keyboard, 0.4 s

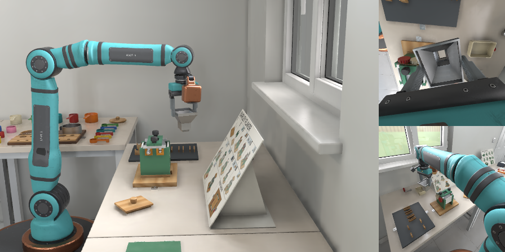R -29 368 1717, 0 100 1, 95 0 32, 79. Camera 586, 0 24 97, 100 2 0

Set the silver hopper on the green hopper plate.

> a67 r24 s69 e10 x10
